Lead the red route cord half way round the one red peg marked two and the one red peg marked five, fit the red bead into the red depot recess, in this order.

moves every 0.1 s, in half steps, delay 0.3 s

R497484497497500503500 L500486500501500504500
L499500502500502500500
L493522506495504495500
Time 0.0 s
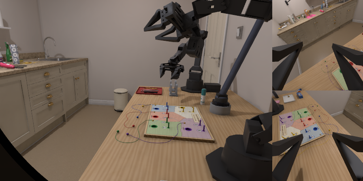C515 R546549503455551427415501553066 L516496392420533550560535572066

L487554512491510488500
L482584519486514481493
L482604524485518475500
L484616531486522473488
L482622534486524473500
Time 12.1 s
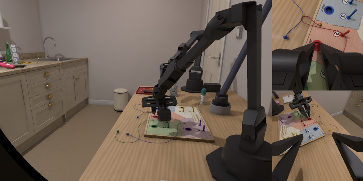C515 R546549503455551427415501553066 L529581441494582556600501509018

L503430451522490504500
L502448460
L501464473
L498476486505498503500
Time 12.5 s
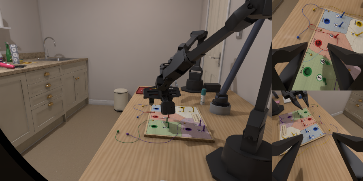C515 R546549503455551427415501553066 L529568433489575566599503514054

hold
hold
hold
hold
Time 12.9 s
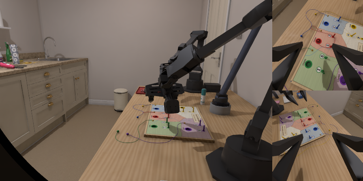C515 R546549503455551427415501553066 L530564429488572568599502516066

hold
hold
hold
hold
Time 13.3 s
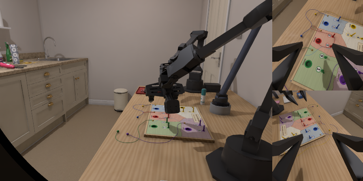C515 R546549503455551427415501553066 L530564429488572568599502516066

hold
hold
hold
hold
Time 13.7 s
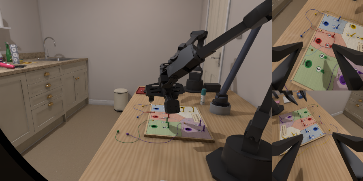C515 R546549503455551427415501553066 L530564429488572568599502516066

hold
hold
hold
hold
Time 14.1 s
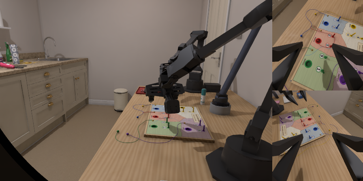C515 R546549503455551427415501553066 L530564429488572568599502516066

hold
hold
hold
hold
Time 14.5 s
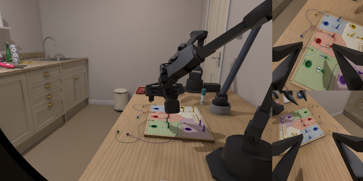C515 R546549503455551427415501553066 L530564429488572568599502516066

done
